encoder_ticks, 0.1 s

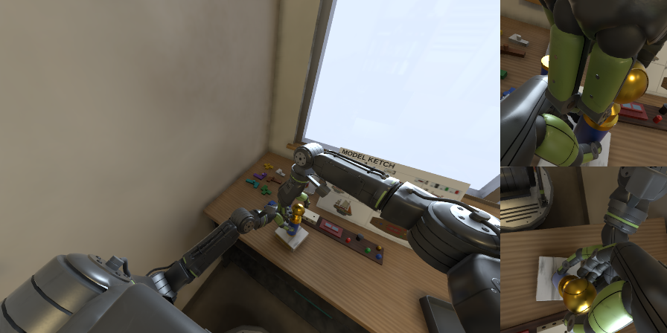R joints 85 -3 -93 59 95 -82 -66, 497 55 183, 28 -39 -88, -54 69 -48, 49, tips 15 15 124, 23 79 125, 7 78 126, -10 40 66, -21 40 59. L joints 6 18 -20 103 34 -42 48, 499 62 93, 16 -78 -61, -98 -20 -1, 33, tips 16 -21 124, 22 -70 126, 4 -68 125, -12 -63 122, -27 -66 109. Torso joints 459. Base. Head 27 39. Camera 99 40 678, 69 35 -64, 45 -89 0
3019,2014,990,2719,3133,1110,1292,49,15,15,124,23,79,125,7,78,126,-10,40,66,-21,40,59,2120,2249,1820,3218,2438,1569,2592,33,16,-21,124,22,-70,126,4,-68,125,-12,-63,122,-27,-66,109,459,0,0,2048,2355,2496

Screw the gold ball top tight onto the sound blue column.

3016,2016,992,2734,3138,1066,990,49,15,14,124,23,79,125,7,78,126,-10,40,66,-21,40,59,2119,2248,1817,3211,2437,1572,2590,18,15,-42,119,20,-55,122,5,-63,123,-12,-63,122,-27,-66,109,459,0,0,2048,2353,2496
